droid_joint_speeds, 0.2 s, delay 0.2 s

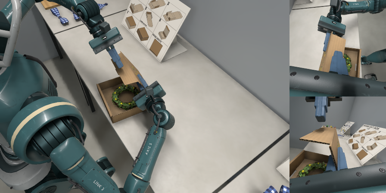R joints 2 44 3 118 -59 55 -89, 418 -172 1012, 34 94 0, 83 -30 47, 2. L joints 109 21 -91 106 -66 48 -33, 373 -117 1083, -1 -67 -74, -90 32 -28, 0. Torso joints 355. Base. Camera 44 -563 1616, 43 41 -80, 70 -72 1

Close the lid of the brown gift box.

[-0.28, -0.21, 0.12, 0.12, -0.14, 0.13, -0.81, 1.00, 0.01, 0.09, -0.09, 0.21, -0.09, -0.07, 0.17, 1.00, 0.000, 0.000, 0.000, 0.00]
